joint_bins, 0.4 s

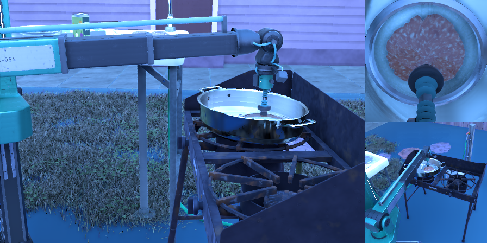R joints -69 93 208 216 0 -93 69, 373 843 814, 0 0 -100, 0 -100 0, 0. Torso joints 463. Camera 1343 -10 1159, -82 48 -30, 50 86 1

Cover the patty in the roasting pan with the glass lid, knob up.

128 126 128 128 128 130 128 0 128
